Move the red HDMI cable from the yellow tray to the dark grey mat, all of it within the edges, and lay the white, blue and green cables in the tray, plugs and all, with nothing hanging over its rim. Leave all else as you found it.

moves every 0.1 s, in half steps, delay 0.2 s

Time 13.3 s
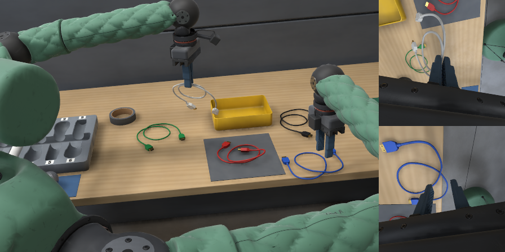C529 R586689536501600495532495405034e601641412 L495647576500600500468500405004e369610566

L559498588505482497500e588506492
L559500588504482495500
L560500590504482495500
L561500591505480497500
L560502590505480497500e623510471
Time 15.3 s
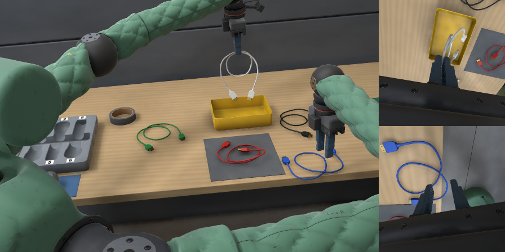C529 R586689536502600495531495405034e601640412 L534647632505600506507506400004e431610551

hold
hold
R497496499
hold
hold
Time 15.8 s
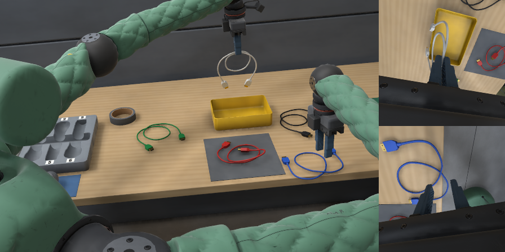C529 R586689536502600495531495405034e601640412 L534647632505600506507506400004e431610551

hold
L494508494
L492522495498500501500
L493548497497500502500
L495568496495500503500
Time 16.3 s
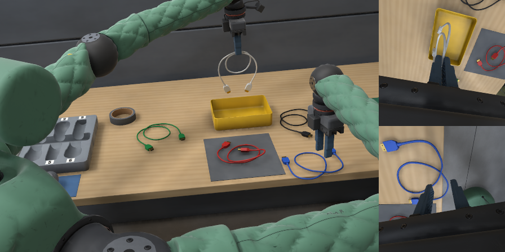C529 R586689536502600495531495405034e601640413 L534648632505600506507506400004e430610551

R497504499 L495590496496500505500
R497512499 L496596493496500505500
R499524498500498500500 L496600486495500503500e540562481
R500534500 L496598481497500502500e531560486
R497540499500498500500 L497590472e520556495
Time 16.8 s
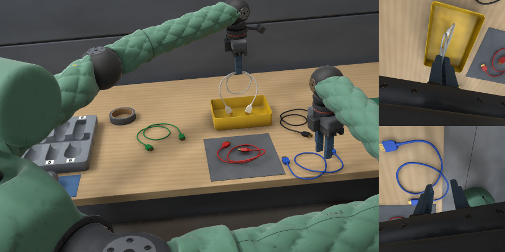C529 R586691536501600495531495405034e601641413 L534668632501600502507502400004e432621551

R497542499 L502588460
R497536499e492522518 L501574455
R497526499 L501564451
R496522498 L499556452
R499518498 L497546460
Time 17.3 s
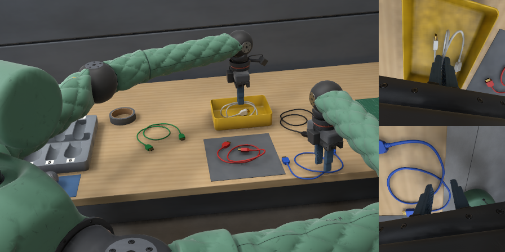C529 R586702536501600495533495406034e601646412 L535693624500600501507501400004e426632556

R498508501 L500530472
R497504499 L498516485498500501500
hold
hold
L496498498
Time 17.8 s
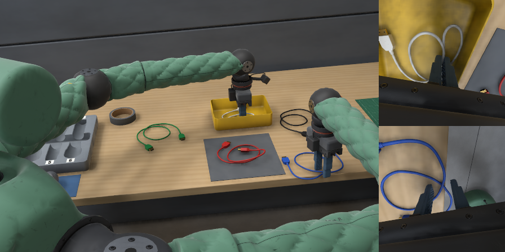C529 R586706536501600495533495406034e601648412 L535704615500600500507500400004e421638558

hold
R498496501
hold
hold
R497496499500500500466 L497496499500500500516
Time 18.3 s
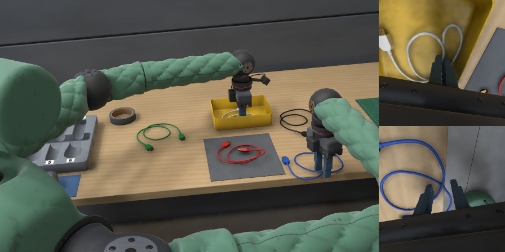C529 R586707536501600495533495406034e601648412 L535704615500600500507500400004e421638557

hold
hold
hold
hold
hold
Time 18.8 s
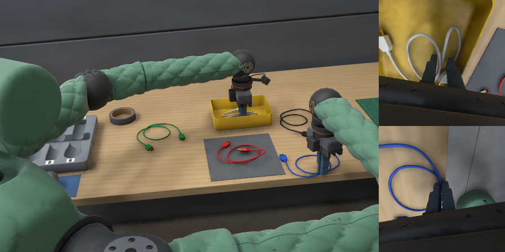C529 R586706536501600495533495406004e601648412 L535704615499600500507500400020e421638557

R496492500 L496490498
R497486502 L496478498
R494474506502500499500 L496456498
R494460510 L497430499
R490442515 L490416499499498498500
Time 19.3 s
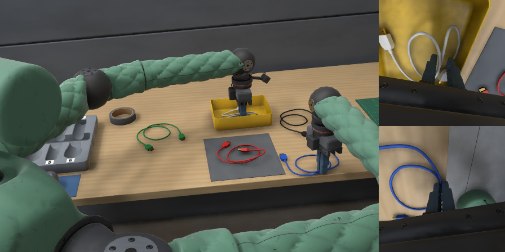C529 R586705537501600495533495406004e601648413 L535702615499600500507500400020e421637558

R489428521503500501500e488474535 L476420498499496498500e502470496
R488412526 L452440501500492500500
R487400529503500501500 L428466501500486500500
R484396535503500501500 L407490504500482500500
R481398539503500501500 L398500505500480500500e416508522
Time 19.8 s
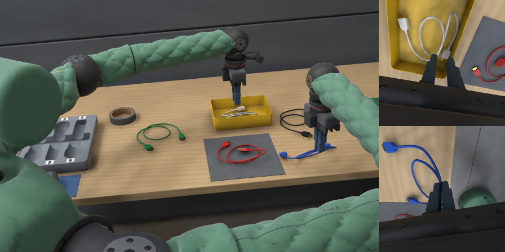C529 R584687542501600497533497406004e600641417 L528684615500600500511500401020e414628560

R477406547503502501500 L394506502500480500500e416506520
R472410554503504501500e466462572 L392506502500480500500
R464422561502506499500 L392506502497480499500
R458434569503506498500 L393504503497480499500
R451454578504506500500 L391510504498478501500
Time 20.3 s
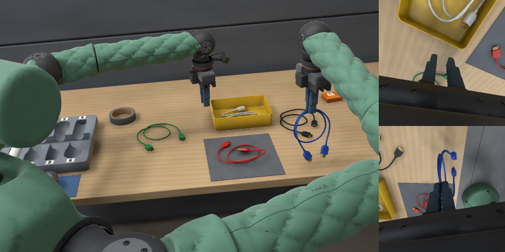C529 R578662555500600500531500405004e595631429 L501685616500600501529501404020e386627567

R448462585504508500500 L395506504498480501500
R444472589504510500500e429484600 L394504502500480500500
R442482590506510499500e428486594 L395504500500480500500e422510490
R442488590510508497500e424494592 L398504500498480501500e428508492
R441494593512508497500e418498593 L405502501498482501500e433510493
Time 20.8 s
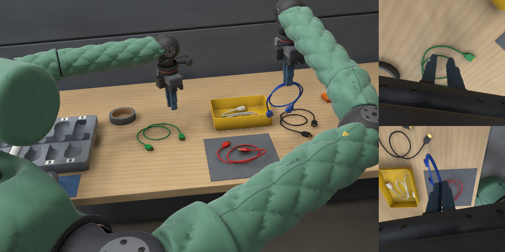C529 R565652578500600502524502403004e582623450 L473688617500600501547500412020e357629568

R444500594511510498500e412502590 L427504499500486500500e454512493
R445500596511510498500e402502593 L452502501500490500500
R444500594511508498500e395500590 L476500498500494500500
R445502591512508497500e391500586 L492498498
R445500588512508497500
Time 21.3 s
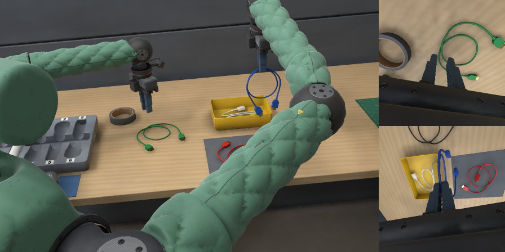C529 R549651604502599510516510402004e562620471 L453689618501600500558500419020e338629565

R453498577511508498500
R461498563509506499500
R466498548507506500500 L500494496
R477498532506504499500
R485498518
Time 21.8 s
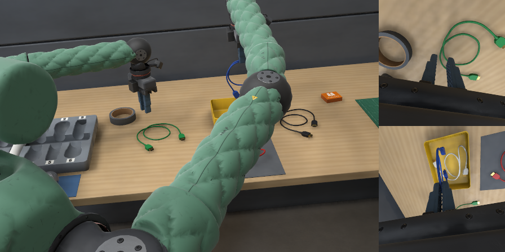C529 R536652626504598518509517402004e537618488 L452689618500600500559500419020e337629564

R494498506
hold
hold
hold
L501496497
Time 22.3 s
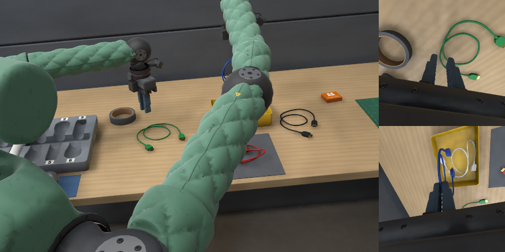C529 R533652631505598520508519402004e528617493 L452689618500600500559500419020e336629564

hold
hold
R500508493 L501496497500500500508
R500524493498502501500 L501498497
R502548492497502502500 L503504498
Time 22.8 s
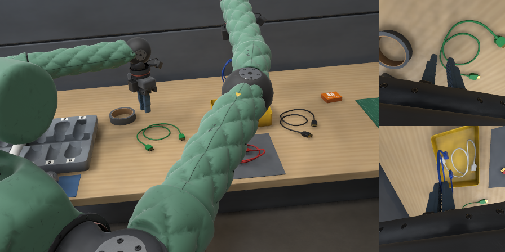C529 R533652631505598520508519402004e528617493 L452689618500600500559500419020e336629564

R501570490496500500500 L503512498
R503590482494500501500 L504526500
R505596474490500503500e474550515 L504536500
R508598458486500504500 L503542498
R507588449484500505500 L502540496
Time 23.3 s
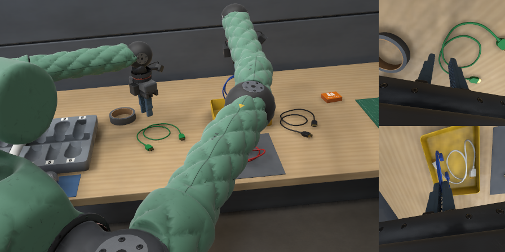C529 R534671629504599515507515401004e529626493 L453694618500600500559500419028e337631565

R507590445484500505500 L501536497500498500500
R501582451486500504500 L501528497
R502570460490500503500 L499522498
R500556472e488534507 L501516497
R501538483498500501500 L501508497e522510506
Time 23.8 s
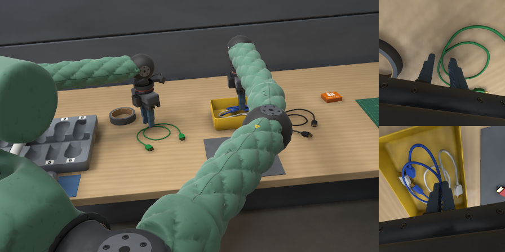C529 R535695618501600502507502400004e538640489 L453704618500600500560500420028e338636565

R501520490 L501504497
R500506493
R500500496500500500500
R500496496
hold
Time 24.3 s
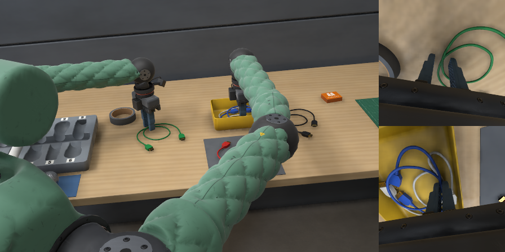C529 R535703615500600500507500400004e542645487 L453707618500600500560500420028e338636565

R500496496500500500516 L501498497501500502472
hold
hold
hold
L501498497
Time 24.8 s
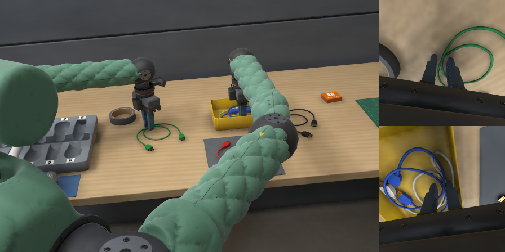C529 R535703615500600500507500400020e542644487 L453707618500600500560500420009e339636565

hold
L501496497
R500484496 L500490496
R500468496 L501482495
R501440495 L505466492
R503422493 L507450489
R514414485 L510432485
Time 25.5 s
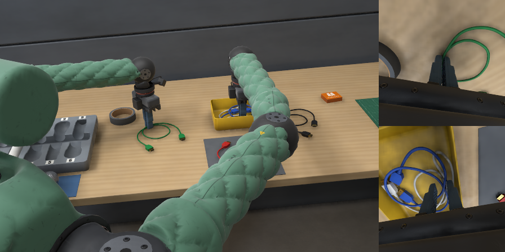C529 R535700615500600500507500400020e542643487 L453705618500600500560500420004e338636565

R526418473e502464499 L510418482e518474503
R549430457 L514402480e521468504
R563446446 L516396479e523464503
R574458437 L519396482500502500500e531466505
R575458434 L526394485e535468505
